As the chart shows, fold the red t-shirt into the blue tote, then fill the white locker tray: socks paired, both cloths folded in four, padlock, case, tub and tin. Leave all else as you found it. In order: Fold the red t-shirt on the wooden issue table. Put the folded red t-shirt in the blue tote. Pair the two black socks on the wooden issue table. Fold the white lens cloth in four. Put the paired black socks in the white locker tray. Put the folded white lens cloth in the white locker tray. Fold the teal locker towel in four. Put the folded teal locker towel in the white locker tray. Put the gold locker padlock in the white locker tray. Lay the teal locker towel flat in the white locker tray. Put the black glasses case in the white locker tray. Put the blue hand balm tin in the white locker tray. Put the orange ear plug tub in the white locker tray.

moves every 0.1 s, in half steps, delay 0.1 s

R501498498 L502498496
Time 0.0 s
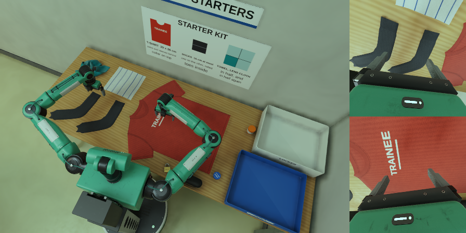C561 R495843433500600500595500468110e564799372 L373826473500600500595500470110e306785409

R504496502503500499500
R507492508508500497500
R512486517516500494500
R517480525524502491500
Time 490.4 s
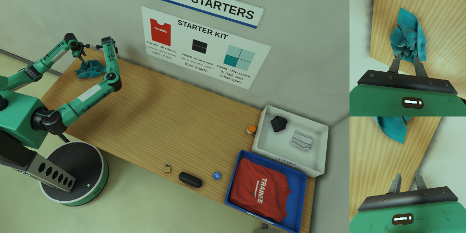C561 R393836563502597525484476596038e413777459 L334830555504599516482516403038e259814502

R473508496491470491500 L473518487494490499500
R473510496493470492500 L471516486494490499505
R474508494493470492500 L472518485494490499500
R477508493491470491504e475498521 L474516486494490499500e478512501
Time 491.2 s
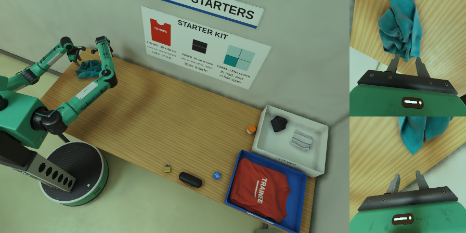C561 R383841562505599513442492581045e405777465 L323838550503600507497507400046e249822502

R470528504491468500500 L484530486496494500500e472500509
R466530506491468500500 L484532488496494500500e470498508
R466532506491468500500 L484532488496494500500e472496507
R467532504493470501500 L484532486495494502503e475496506
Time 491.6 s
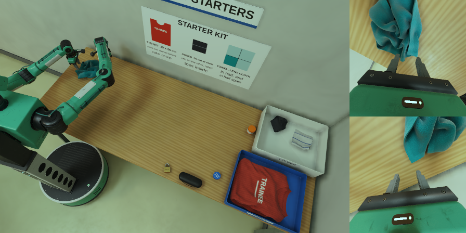C561 R377847564503600508425497566048e398780470 L320845547502600504502504400046e242822503

R468530503493470501500 L485534484495494502500e474494508
R470528504493470501503 L484532486497494501500e476494509
R476522504494476499500 L487524490497494501500e483500503
R484514501496484500500 L491516491
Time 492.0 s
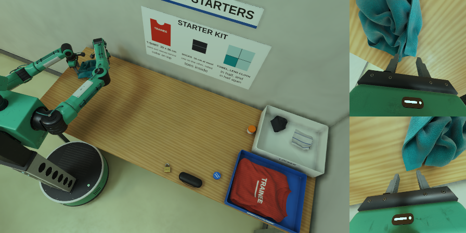C561 R371854565500600502412500548049e390784474 L317852545500600501506501400049e236822505

R492506498
L499500497
hold
hold
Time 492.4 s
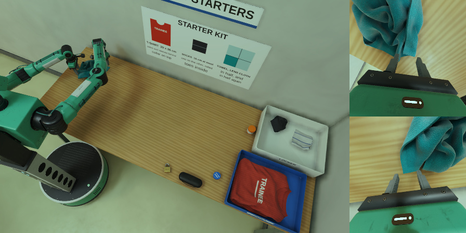C561 R369856566500600500409500541051e387786476 L316855544500600500508500400049e234822505

hold
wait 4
R500496496 L501498498
hold
hold
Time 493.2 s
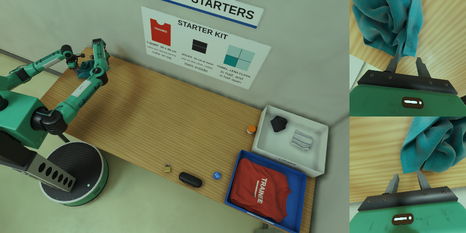C561 R369856566500600500409500542051e387786475 L316855544500600500508500400049e234822505

R499498497
hold
R499500497 L499500497
R499508497 L500508496500498500500
R499520497 L501520494500498500503
R499538497 L500534491500496500500
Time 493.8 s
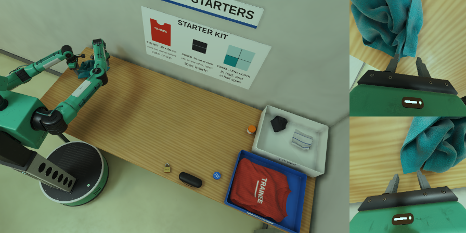C561 R369857566500600500409500541051e387786475 L317856544500600500509500400049e235823505

R499548497 L501546489500496500500
R497546496 L500546491500496500500
R499536497 L501536494
R499526497 L500526496
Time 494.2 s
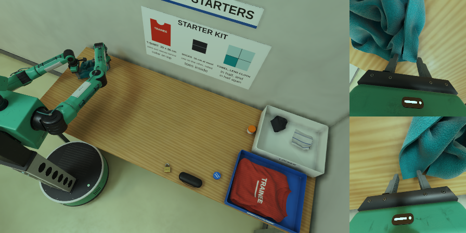C561 R369867566500600500409500542051e384792476 L317865543500600500511500401052e234827502

R499520497 L499520497
R497514496 L498514499500500500497
R499510497 L499510497
hold
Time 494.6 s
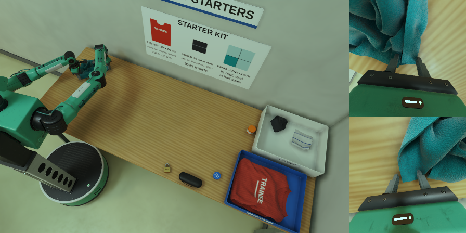C561 R369870566500600500409500541050e382794476 L317869542500600500511500401049e234828501

R500510496
L498504499498500499500
hold
L499504497498500499503
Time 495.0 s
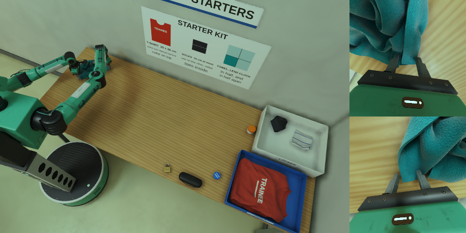C561 R369870566499600500409499541051e382794476 L317869542500600501512501401049e234829501

hold
hold
L498504499498500499497
hold
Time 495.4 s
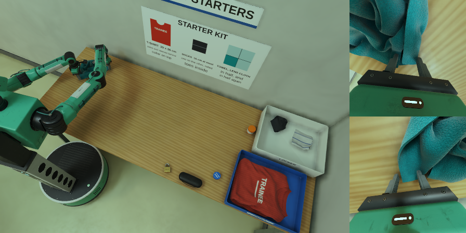C561 R369870566499600500409499541050e382794476 L317869542500600501512501401050e234829501

hold
hold
R499508497 L498496499
R497506496499500497495 L499492497499500502496
R497504496 L500492496
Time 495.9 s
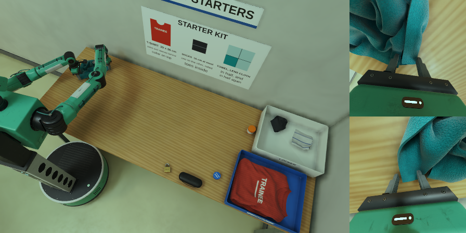C561 R369870566499600500409499541050e382794476 L317868542501600500512500401045e234829501

R497504496499500497494 L501496494498500499496
R495506497 L500500491
R494506499498500499492 L499506493500500500495
R492506498 L499506493
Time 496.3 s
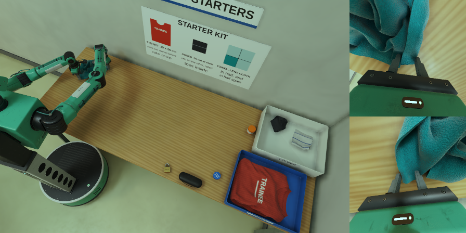C561 R368870566500600500409500541032e382794476 L317868541501600500512500401036e234829501

R492506498499500497496 L499506493500500500494
R492506498 L500504491
R492506498500500500495 L500502491500500500494
R492506498 L500502491
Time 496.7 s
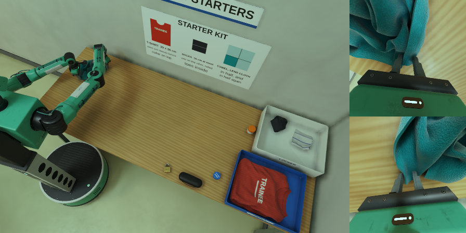C561 R367870567500600500409500541022e380794477 L317869540501600501511500401025e233830500

R492506498 L500502491
hold
hold
hold
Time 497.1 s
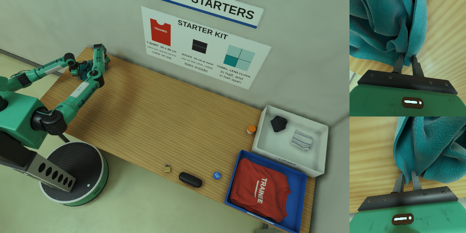C561 R366870567500600500409500541022e379794477 L317869539500600501512501401025e233830500

hold
R495506497500500500493 L499498497
R492506498498500499490 L499494497
R492506498499500497494 L498492499
R489506499501500498493 L500488500
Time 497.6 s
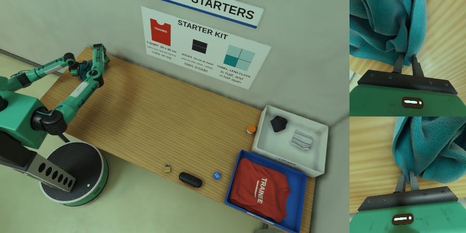C561 R365869568500600500409500541011e378794478 L317868539500600501512500401025e233830500

R492506498500500500495 L500486500
R497510496 L501486498
R498508495 L501490498
L498492499
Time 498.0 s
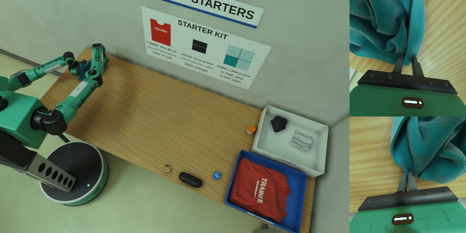C561 R364870569500600500409500542005e376794478 L317866539500600500511500401025e233829501

R498506495500500500490 L498496499
hold
hold
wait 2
L500500496500500500495
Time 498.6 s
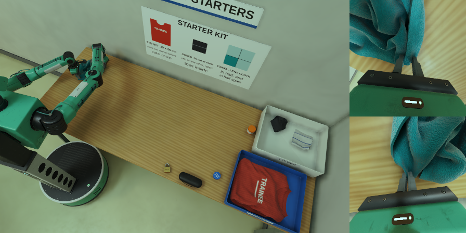C561 R364870568500600500409500542004e377794478 L317865539500600500511500401025e233829501

L501500494500500500490
L500500491
L500500491500500500493
L500500491
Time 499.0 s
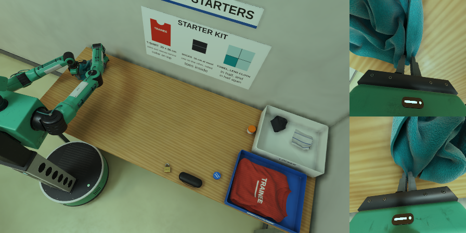C561 R364870568500600500409500542004e377794478 L317865538500600500511500401011e233829501

L501498494
L500498496
hold
L499500497500500500495
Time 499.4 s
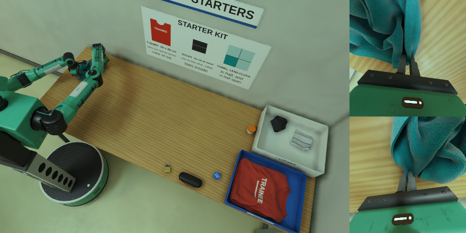C561 R364870568500600500409500542004e377794478 L317865537500600500511500401011e233830500

hold
L500498496
hold
hold
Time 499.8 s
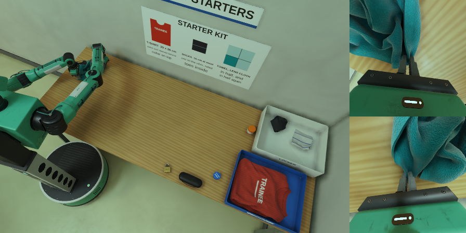C561 R364870568500600500409500542004e377794478 L317865536500600500512500401008e233830500

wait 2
R499502493 L500494500
R497496492 L500488500
R496484489e504488502 L498480499
R494474489 L499472497
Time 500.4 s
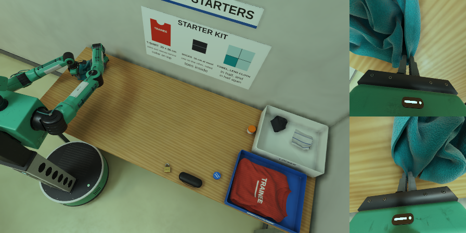C561 R364869568500600500409500541004e377794478 L318864537500600500511500401008e233829500

R496466489 L499468497e503480512
R497468488 L499468497e500476515
R497472492 L498474499e497474516
R498480495 L499484497e499480513
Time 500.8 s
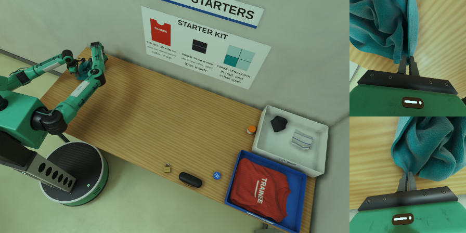C561 R363863566500600500409500541004e382790477 L318858537500600500512500401008e233826503

R498490495 L499492497e501488507
hold
hold
hold
hold
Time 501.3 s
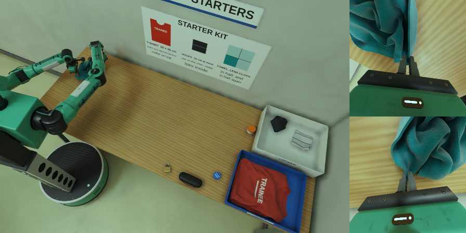C561 R363862566500600500409500542004e383789477 L318857537500600500512500401008e232823504

R499492493500504500500 L498492499e501490507
R501482487500508500500 L498482499500502500500e499478513
R506468483500514500500 L497470501500504500500e495464520
R510458478500520500500 L499460502500506500500e493454523
R509454476500524500500 L497456501500506500500e493450525
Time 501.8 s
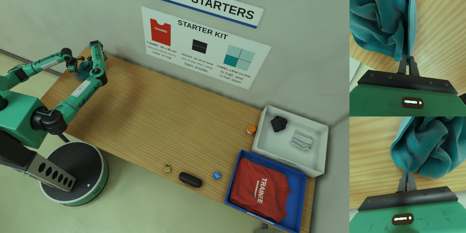C561 R363859564501600500411501546004e387787475 L317854537500600500510500401008e231820506

R510454474499524502500 L497454501498506499500e493448523
R510454474499524502500 L497456501498508499500e494448522
R509454476500524500500 L497456501500508500500e499454517
R508456473500526500500 L497456501500506500500e500456515
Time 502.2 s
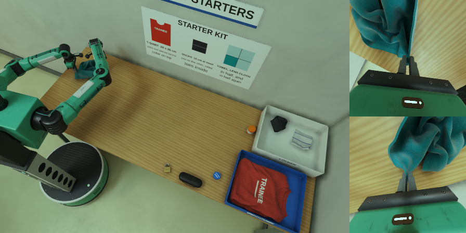C561 R365850559500600500420500560004e395782472 L317845538500600500505500400008e229809511

R510454474500526500500 L497454501500506500500e500454515
R510454474499524502500 L497454501500506500500e500456513
R509454476499524502500 L499456502500508500500e501456512
R507454477500526500500 L499458502500508500500e501450512
